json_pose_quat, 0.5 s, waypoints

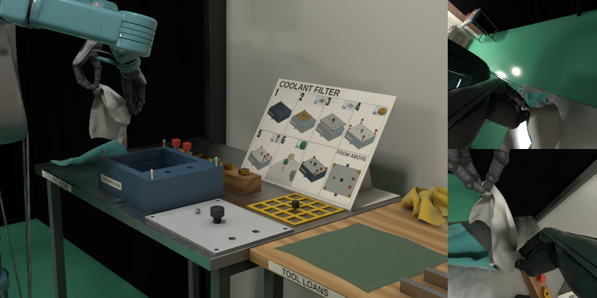R 459 -76 179, -14 -2 -99, 87 48 -13, 0, tips 14 45 123, 22 55 126, 5 49 123. L 424 76 238, 28 -19 -94, 83 -45 34, 0, tips 15 -45 122, 21 -57 125, 4 -53 123. Base. Camera -447 -1663 511, 60 76 -24, 79 -62 0
{"right": {"position": [0.459, -0.076, 0.179], "rotation": [0.055, -0.509, -0.858, 0.042], "gripper": 0.000, "thumb": [0.014, 0.045, 0.123], "index": [0.022, 0.055, 0.126], "middle": [0.005, 0.049, 0.123]}, "left": {"position": [0.424, 0.076, 0.238], "rotation": [0.154, 0.847, 0.503, 0.074], "gripper": 0.000, "thumb": [0.015, -0.045, 0.122], "index": [0.021, -0.057, 0.125], "middle": [0.004, -0.053, 0.123]}, "base": [0.000, 0.000, 0.000]}

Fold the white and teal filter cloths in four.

{"right": {"position": [0.453, -0.072, 0.206], "rotation": [0.058, -0.612, -0.787, 0.059], "thumb": [0.017, 0.057, 0.118], "index": [0.020, 0.040, 0.120], "middle": [0.004, 0.048, 0.123]}, "left": {"position": [0.430, 0.104, 0.232], "rotation": [0.189, 0.909, 0.364, 0.066], "thumb": [0.017, -0.056, 0.117], "index": [0.020, -0.046, 0.121]}}
